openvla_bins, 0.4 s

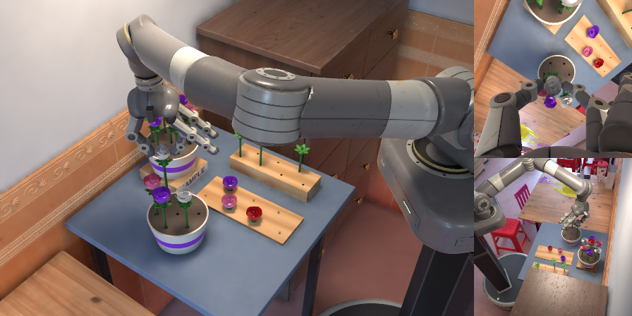R -175 -23 1240, 5 76 64, 100 -6 -1, 33, tips 0 -30 176, 30 121 160, 0 27 178, -30 122 160. Base. Camera 1827, 0 -76 -65

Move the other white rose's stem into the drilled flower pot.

128 140 138 127 129 127 51 128 128 128 128 128 128 128 128 128 128 129 127 128 128 128
